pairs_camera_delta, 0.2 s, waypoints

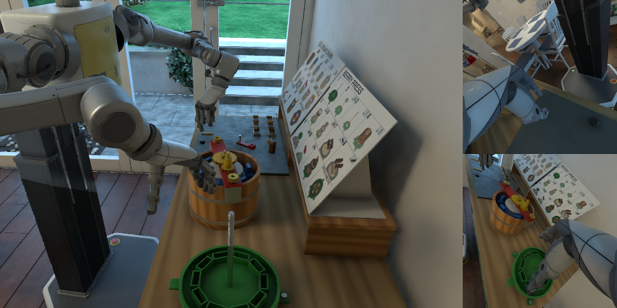R -107 82 672, -2 87 50, 78 -30 55, 104, tips 9 -10 133, 25 112 135, 6 113 135, -11 113 131. L -94 -107 1242, -2 87 49, 57 -39 72, 18, tips 15 -27 134, 16 -75 136, 7 -47 80, -11 -43 71. Base. Camera 1463, 2 -87 -50

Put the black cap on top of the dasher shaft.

R: position x=+0 y=+0 z=+0 rotation rx=+0.1 ry=+0.1 rz=-0.1 thumb thumb_x=+0 thumb_y=+0 thumb_z=+0 index index_x=+0 index_y=+0 index_z=+0 middle middle_x=+0 middle_y=+0 middle_z=+0 ring ring_x=+0 ring_y=+0 ring_z=+0 | L: position x=-14 y=+0 z=+68 rotation rx=+0.4 ry=+6.5 rz=+3.9 grip=-1 thumb thumb_x=+0 thumb_y=-1 thumb_z=+0 index index_x=+0 index_y=+1 index_z=+0 middle middle_x=+1 middle_y=+1 middle_z=-1 ring ring_x=+0 ring_y=+0 ring_z=+0 | base forward=+0 left=-1 turn_left=+0.0
